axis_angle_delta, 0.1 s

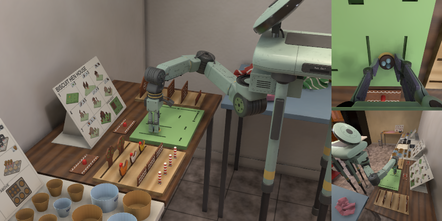R 622 101 39, 0 0 -100, -3 100 0, 39. Base. Camera 57 1610 926, 29 -85 -45, -95 -33 1

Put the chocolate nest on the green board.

position: 0.0 0.0 -0.1; gripper: 5.6
base: 0.0 0.0 0.0
